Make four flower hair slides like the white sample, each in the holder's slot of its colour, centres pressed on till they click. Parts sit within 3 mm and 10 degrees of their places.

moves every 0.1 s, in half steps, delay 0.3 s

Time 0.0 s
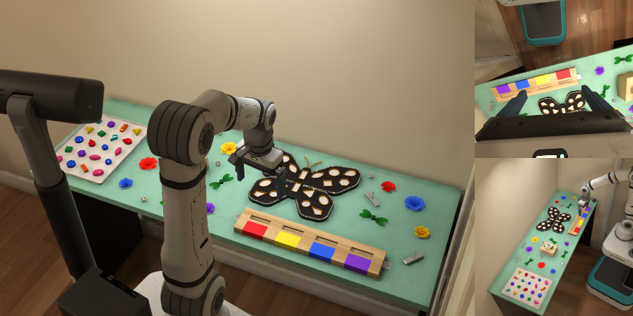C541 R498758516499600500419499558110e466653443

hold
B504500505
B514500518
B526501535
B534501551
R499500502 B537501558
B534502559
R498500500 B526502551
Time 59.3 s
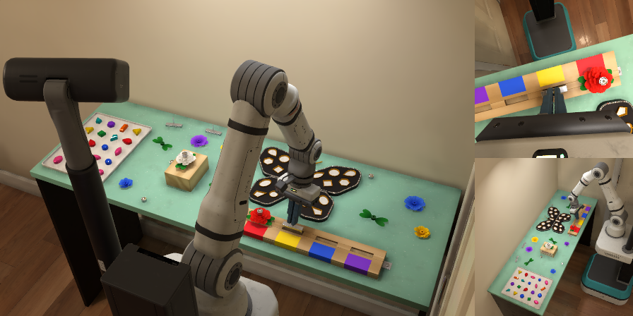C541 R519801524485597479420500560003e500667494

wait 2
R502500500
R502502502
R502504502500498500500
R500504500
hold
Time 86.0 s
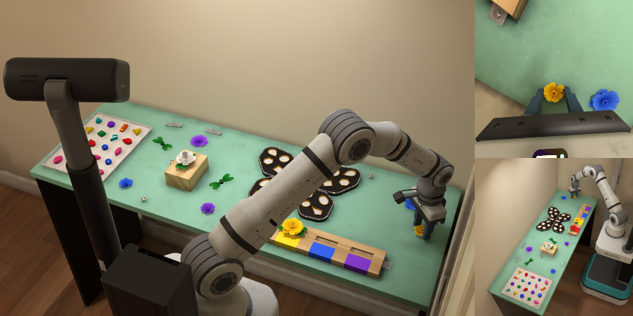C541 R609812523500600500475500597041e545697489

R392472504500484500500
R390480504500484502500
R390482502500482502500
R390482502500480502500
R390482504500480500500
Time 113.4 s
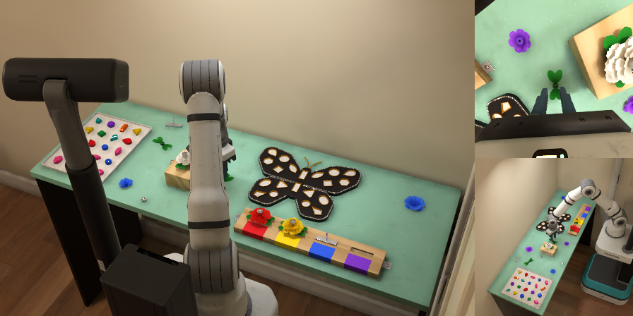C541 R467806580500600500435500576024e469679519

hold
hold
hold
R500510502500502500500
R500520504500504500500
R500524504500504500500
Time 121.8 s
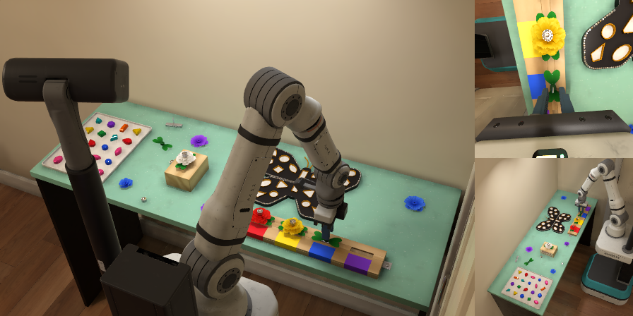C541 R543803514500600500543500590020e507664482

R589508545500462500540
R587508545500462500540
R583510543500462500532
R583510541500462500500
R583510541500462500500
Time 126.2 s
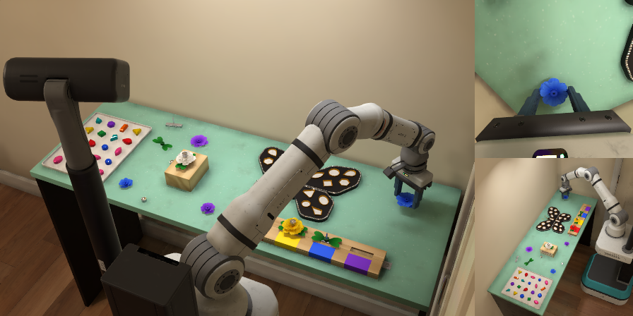C541 R603806547500600500441500581056e539699500

R402478450498492502500
R402478450498492500500
R402480450498494500500
R402480448500494502500
R404482448500492502500
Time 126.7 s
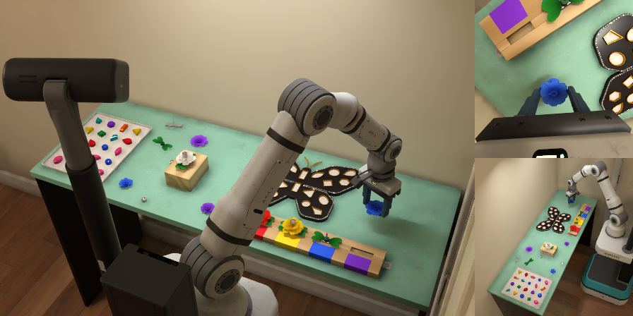C541 R578799534500600500437500577056e524678491

R404484450
R413492455498496500500
R427502462498496502500
R455514477500496502500
R479522490
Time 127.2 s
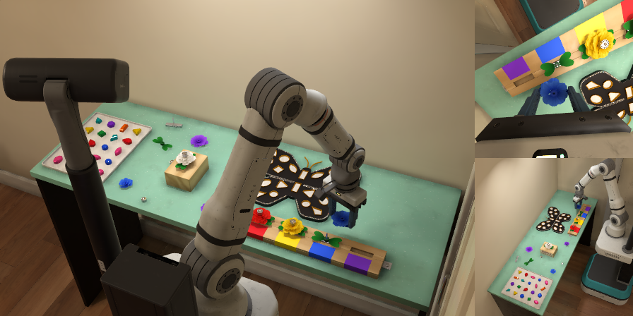C541 R550795519501600500432500573056e508665481

R494520499
R498514500
R500506498
hold
hold
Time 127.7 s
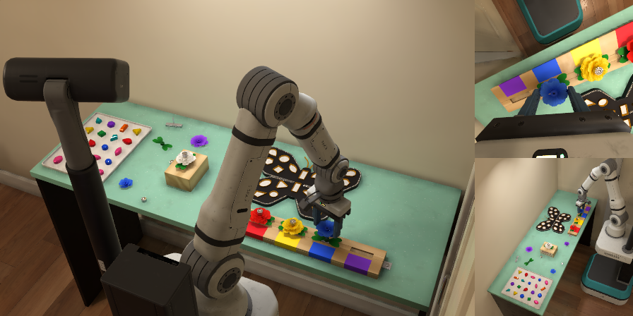C541 R542798514500600500431500572056e504662480

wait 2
R502502500
R502504498
R502506498
R500506498
R500506500
R500508500
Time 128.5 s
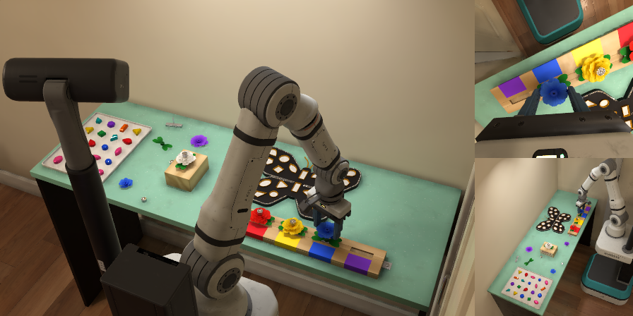C541 R542800514500600500431500572056e505663480

R500510500
R500510500
R500510500
R500510500
R500510500
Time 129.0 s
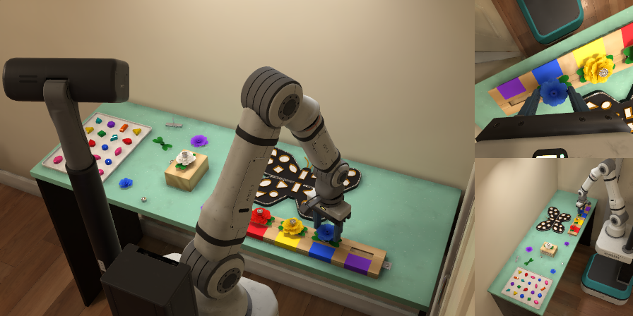C541 R542802514500600500431500572056e506664481

R500510500
R500510498
R500510498
R500508500
hold
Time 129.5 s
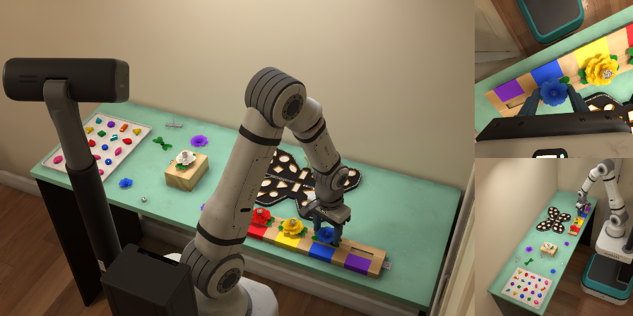C541 R542804514500600500431500572056e508665483

hold
hold
R500500500500500500510
R500500500500500500509
hold
hold
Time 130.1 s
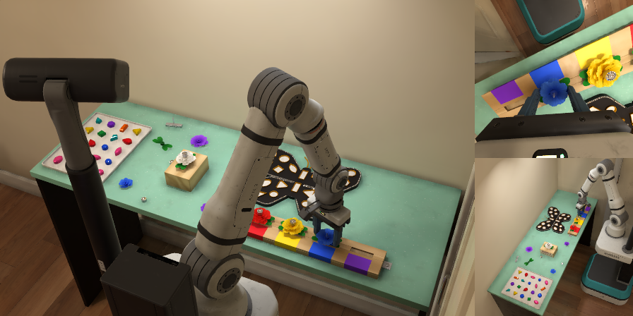C541 R542806514500600500431500572056e509666484

hold
hold
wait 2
R500482500
R496464502
R473448511
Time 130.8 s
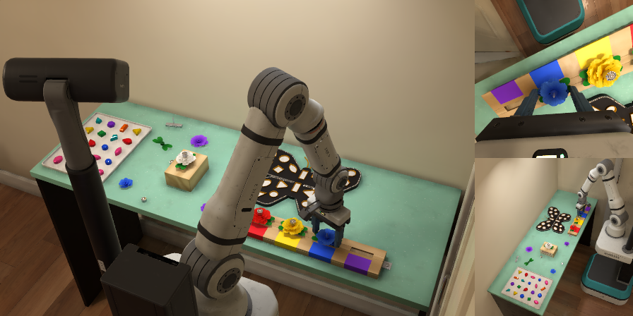C541 R542806514500600500431500572065e509666484

R446446524500498500500
R422462539500496500500
R406482544500494500488
R400496547500494500500
R398500547500492502500
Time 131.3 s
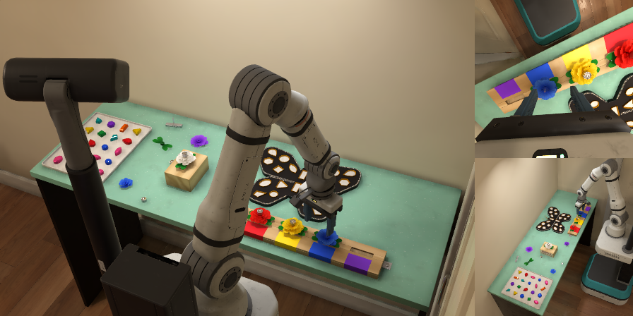C541 R537797516500600500430500572065e500661479

R398502547500492502500
R399502549500492502500
R399502549500492502500
R398502547502494502500
R398502547502494502500
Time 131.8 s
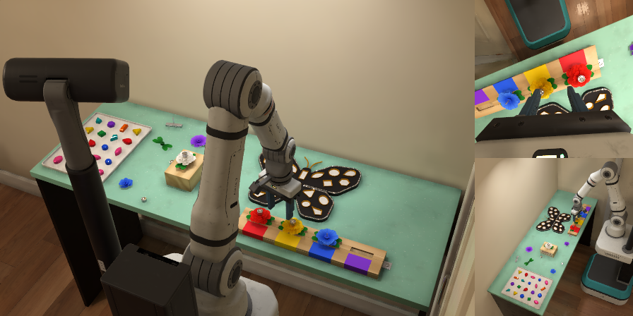C541 R509795529501600499426501567053e487659482

R399502549500492502500
R399502549500492502500
R399504549500492502500
R398502547500492502500
R399502549500492502500
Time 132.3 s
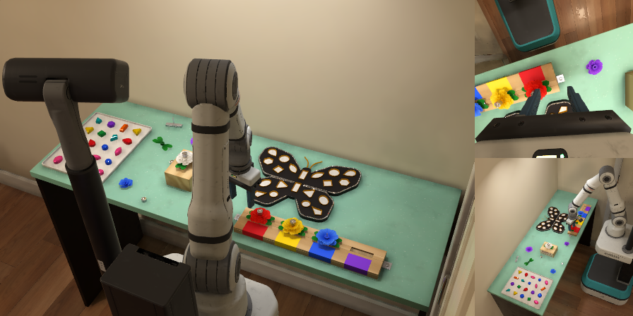C541 R482795541501600499421501562053e477660488

R399502549500492502500
R399504549502492502500
R399504549502492502500
R399502549500494502500
R399502549500494502500
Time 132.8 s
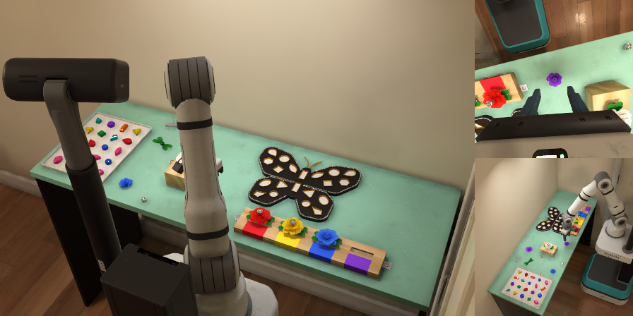C541 R456795553501600499417501556053e465663496

R399502549500492502500
R398502547500492500500
R398502547500492500500
R400504547500492502500
R401504549500492502500
